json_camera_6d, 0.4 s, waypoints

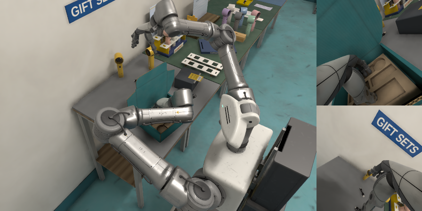R -66 -270 1176, 0 70 71, -83 -40 39, 104, tips 9 -10 133, 25 112 135, 7 113 135, -11 113 131. L 33 53 1252, -3 72 70, 71 51 -48, 59, tips 12 -13 134, 25 -88 135, 6 -88 136, -11 -89 132. Base. Camera 963, 0 -70 -71
{"right": {"position": [-0.066, -0.270, 1.176], "rotation": [-0.562, 0.590, -0.580, -0.827, -0.401, 0.394], "gripper": 0.104, "thumb": [0.009, -0.010, 0.133], "index": [0.025, 0.112, 0.135], "middle": [0.007, 0.113, 0.135], "ring": [-0.011, 0.113, 0.131]}, "left": {"position": [0.033, 0.053, 1.252], "rotation": [0.699, -0.481, 0.529, 0.714, 0.506, -0.484], "gripper": 0.059, "thumb": [0.012, -0.013, 0.134], "index": [0.025, -0.088, 0.135], "middle": [0.006, -0.088, 0.136], "ring": [-0.011, -0.089, 0.132]}, "base": [0.000, 0.000, 0.000]}

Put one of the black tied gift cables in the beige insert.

{"right": {"position": [-0.066, -0.270, 1.176], "rotation": [-0.562, 0.591, -0.579, -0.827, -0.402, 0.394], "gripper": 0.104, "thumb": [0.009, -0.010, 0.133], "index": [0.025, 0.112, 0.135], "middle": [0.007, 0.113, 0.135], "ring": [-0.011, 0.113, 0.131]}, "left": {"position": [0.051, 0.006, 1.190], "rotation": [0.698, -0.484, 0.528, 0.715, 0.506, -0.483], "gripper": 0.060, "thumb": [0.012, -0.013, 0.134], "index": [0.025, -0.088, 0.135], "middle": [0.006, -0.088, 0.136], "ring": [-0.011, -0.089, 0.132]}, "base": [0.000, 0.000, 0.000]}
